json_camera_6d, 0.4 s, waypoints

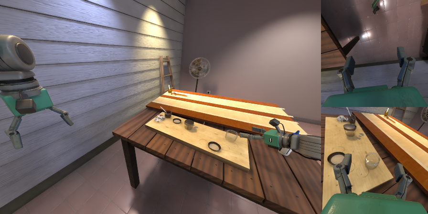R 474 135 588, -41 -4 91, 90 -20 39, 100. L -344 80 328, 0 90 44, -51 38 -78, 100. Base. Head 0 26. Camera 1258, 0 -90 -44
{"right": {"position": [0.474, 0.135, 0.588], "rotation": [-0.162, -0.980, -0.119, 0.899, -0.196, 0.392], "gripper": 0.100}, "left": {"position": [-0.344, 0.080, 0.328], "rotation": [0.863, 0.223, -0.453, -0.505, 0.377, -0.776], "gripper": 0.100}, "base": [0.000, 0.000, 0.000], "head": [0.001, 0.451]}

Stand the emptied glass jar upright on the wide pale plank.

{"right": {"position": [0.478, 0.128, 0.577], "rotation": [-0.163, -0.980, -0.118, 0.898, -0.197, 0.394], "gripper": 0.100}, "left": {"position": [-0.343, 0.080, 0.328], "rotation": [0.863, 0.223, -0.453, -0.505, 0.377, -0.776], "gripper": 0.100}, "base": [0.000, 0.000, 0.000], "head": [0.001, 0.451]}
